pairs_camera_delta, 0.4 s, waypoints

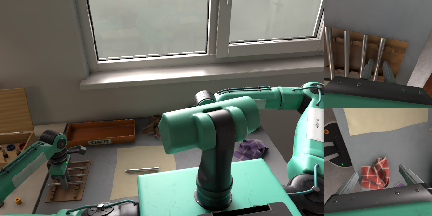R 162 160 1051, 5 85 52, -8 -51 85, 110. L -381 295 1072, 4 85 53, 6 52 -85, 27. Base. Camera 829, -4 -85 -52

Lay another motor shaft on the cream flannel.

R: position x=+1 y=+0 z=+0 | L: position x=+0 y=+2 z=+2 rotation rx=+0.2 ry=+0.4 rz=-0.3
